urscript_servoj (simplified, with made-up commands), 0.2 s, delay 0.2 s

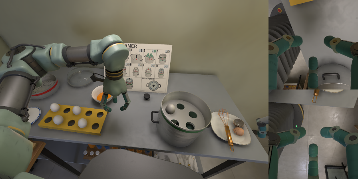R joints 128 71 -114 128 -110 114 -55, 349 -345 217, -1 0 -100, -31 -95 0, 30, tips 0 -23 146, 20 12 146, -20 12 146. L joints 91 40 -82 120 -123 125 61, 391 173 163, -11 5 -99, 91 41 -9, 43, tips 0 29 146, 25 -15 147, -26 -15 147. Torso joints 377. Base. Head 14 44. Camera 105 19 565, 69 17 -70, 24 -97 0
right: servoj([2.2413, 1.2362, -1.9853, 2.2278, -1.9252, 1.9895, -0.9602])
right: rq_move(201)
right: set_thumb([0.000, -0.023, 0.146])
right: set_index([0.020, 0.012, 0.146])
right: set_middle([-0.020, 0.012, 0.146])
left: servoj([1.5950, 0.7016, -1.4343, 2.0987, -2.1439, 2.1879, 1.0664])
left: rq_move(178)
left: set_thumb([0.000, 0.029, 0.146])
left: set_index([0.025, -0.015, 0.147])
left: set_middle([-0.026, -0.015, 0.147])
set_torso([0.377])
set_base([0.000, 0.000, 0.0000])
set_head([0.2433, 0.7687])

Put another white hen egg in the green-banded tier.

right: servoj([2.2407, 1.2356, -1.9859, 2.2270, -1.9260, 1.9896, -0.9607])
right: rq_move(200)
right: set_thumb([0.000, -0.024, 0.146])
right: set_middle([-0.020, 0.012, 0.147])
left: servoj([1.5242, 1.0569, -1.4507, 2.1343, -2.0805, 2.1046, 0.8242])
left: rq_move(177)
left: set_index([0.025, -0.016, 0.147])
left: set_middle([-0.026, -0.016, 0.147])
set_base([0.000, 0.000, -0.0002])
